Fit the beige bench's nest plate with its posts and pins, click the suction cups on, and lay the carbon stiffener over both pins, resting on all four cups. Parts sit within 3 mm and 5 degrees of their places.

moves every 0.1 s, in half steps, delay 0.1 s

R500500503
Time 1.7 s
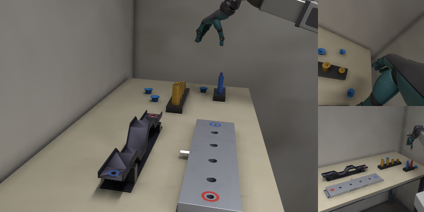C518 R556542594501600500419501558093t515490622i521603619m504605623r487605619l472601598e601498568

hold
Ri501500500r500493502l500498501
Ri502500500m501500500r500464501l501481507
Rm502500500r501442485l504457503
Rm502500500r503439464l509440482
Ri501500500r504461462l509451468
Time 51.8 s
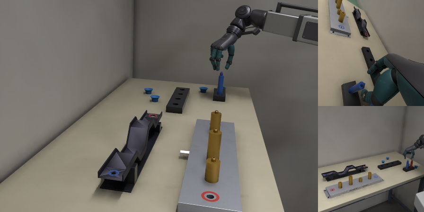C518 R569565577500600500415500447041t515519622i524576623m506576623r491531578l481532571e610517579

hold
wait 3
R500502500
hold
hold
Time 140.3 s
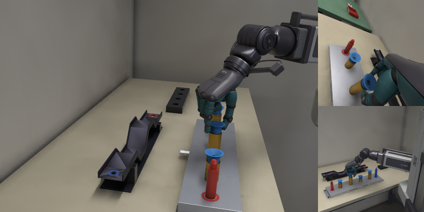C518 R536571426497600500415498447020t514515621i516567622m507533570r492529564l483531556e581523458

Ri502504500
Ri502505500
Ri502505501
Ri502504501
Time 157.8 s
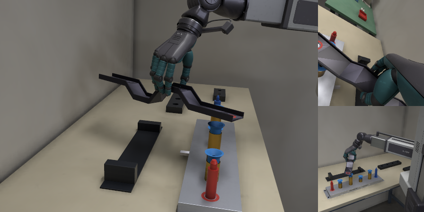C518 R513553443499599510431507428048t515514622i521577623m504578623r488578619l472573607e553502470

R518498491500538497500
R520498489500538497500
R521498488500540497500
R521498488500540497500
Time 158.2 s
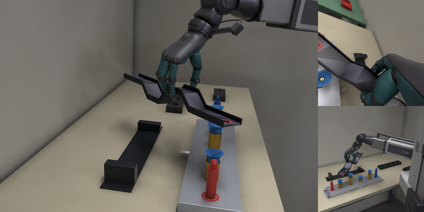C518 R518553441504599509413508451048t515514622i521577623m504578623r488578619l472573607e560502464

R523496487500540497500
R524498486500540497500
R526498484502540496500
R530498483502538496500
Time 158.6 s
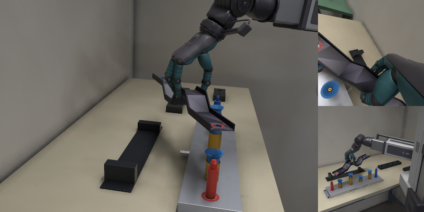C518 R523553437509599507403510478048t515514622i521577623m504578623r488578619l472573607e566502457

R533498481503538495500
R538500477503538495500
R544504472505538496500t501530491r500496500
R549510471505534496500
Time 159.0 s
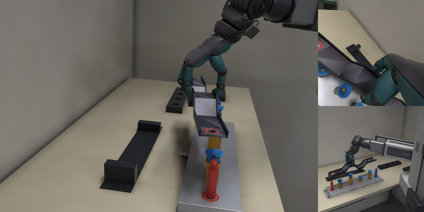C518 R530553432514599506401513506048t515514622i521577623m504578623r488578619l472573607e571501447

R540528476505522496500
R524540486503510497500
R511530494
hold
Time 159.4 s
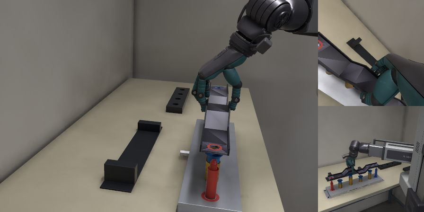C518 R538560428516598507403514520048t515515622i521577623m504578623r488579620l472573607e577505439

hold
hold
R498500504500500497500
R497502505501500494500
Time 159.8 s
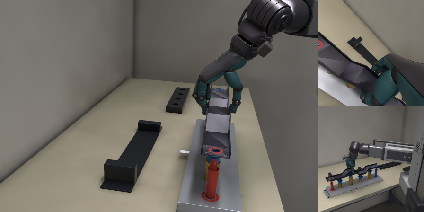C518 R538560428516598507403515520048t515515622i521577623m504578623r488579620l472573607e577507438

R495506504
R497508503
R500508503502500499500
R500508503
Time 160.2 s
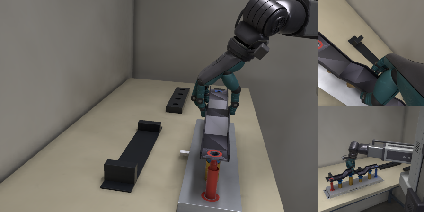C518 R537562428519598507404517520048t515515622i521577623m504578623r488579620l472573607e576507438

R500508503
R500508503
R500508503
R500508503
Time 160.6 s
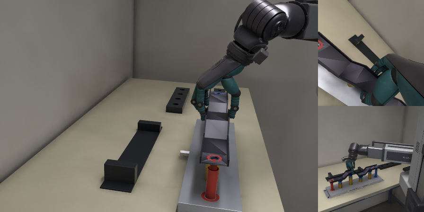C518 R538564428519598508404517520048t515515622i521577623m504578623r488579620l472573607e575509438

R500508503
R500508503
R500508503
R500508503t502530491r500495499
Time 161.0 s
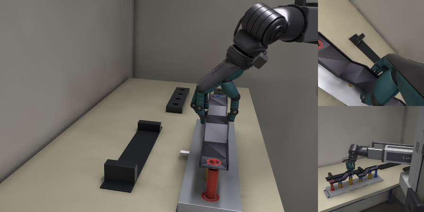C518 R538566428519598507404517520048t515515622i521577623m504578623r488579620l472573607e575511438

R500506503
hold
hold
hold
Rt501516497i500490499m500494499r500498500
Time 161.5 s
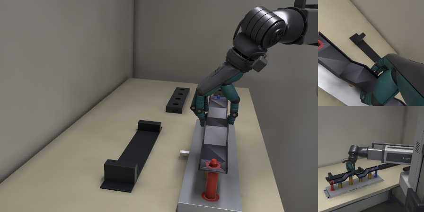C518 R538567428519598508404517520048t515514622i521577623m504578623r487578619l472573607e575512438

R500500503t499500500i500499500m500501500r500501500
Rt500499500i500501500l500501500
Rm500501500r500501500
Rt500500499i500501500m500501500r500501500l500502500
Rt500499500i500501500m500501500r500502500l500502500
Rt500495500i500505500m500504500r500505500l500504500
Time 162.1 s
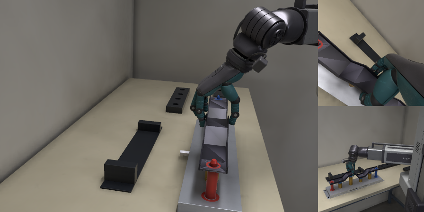C518 R538568428519598508404517520053t515512622i521580623m504580623r487580619l472574607e575512438

Rt500493499i500508500m500507499r500508500l501508499
Rt500492500i500510500m500510500r500510500l501513497
Rt500493500i500510499m500511500r500511500l501513496
Rt500495500m500507500r500507500
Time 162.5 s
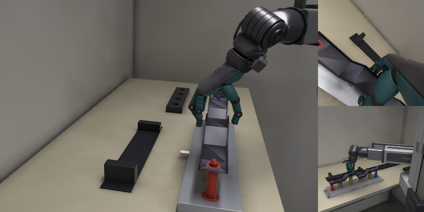C518 R538568428519598508404517520070t515504622i521589623m504589623r487589619l473585606e575512438

Rl499507497
Rt500499500
hold
R500490503
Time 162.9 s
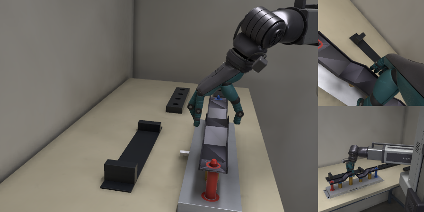C518 R538568428519598508404517520078t515501622i521594622m504594623r487594619l472594603e575512438

R500478503
R500458503
R500436503
R500416503
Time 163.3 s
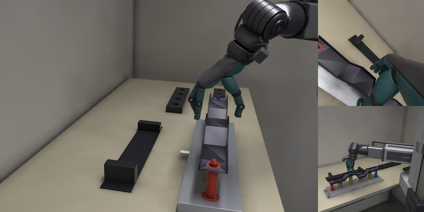C518 R538562428519598508404517520078t515500622i521594622m504594623r487594619l472594602e575509438

R500408503
R500414503
R500432503
R500456503
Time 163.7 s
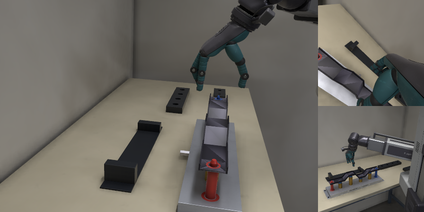C518 R538544428519598507404517520078t515500622i521594622m504594623r487594619l472594602e575494438

R498480504
hold
hold
hold
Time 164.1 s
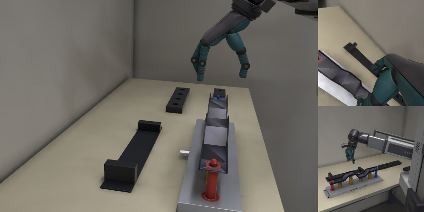C518 R537540428519598508404517520078t515500622i521594622m504594623r487594619l472594602e575490438

hold
hold
hold
hold
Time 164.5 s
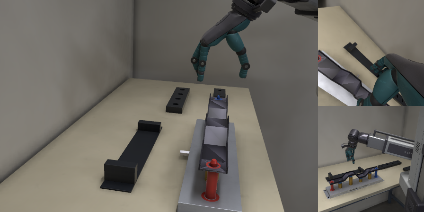C518 R537540428519598508404517520078t515500622i521594622m504594623r487594619l472594602e575490438

hold
hold
hold
hold
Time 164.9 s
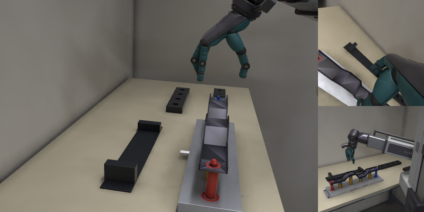C518 R537540428519598508404517520078t515500622i521594622m504594623r487594619l472594602e575490438

done
